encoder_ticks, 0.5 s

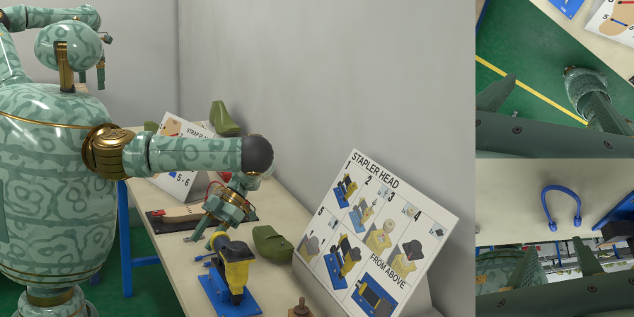R joints 109 51 -128 109 -90 104 -165, 312 -271 51, -71 3 -70, -4 -100 -1, 52. L joints 11 131 5 103 163 -103 46, 404 428 332, 0 0 -100, 0 -100 0, 110. Torso joints 260. Base. Camera -658 -1495 861, 62 70 -35, 75 -66 1
3288,2627,597,3284,1020,3236,167,52,2171,3544,2110,3224,3907,880,2567,110,260,0,0,2048

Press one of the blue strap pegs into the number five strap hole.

3229,2621,595,3269,1005,3179,183,26,2171,3544,2110,3224,3907,880,2567,110,260,0,0,2048
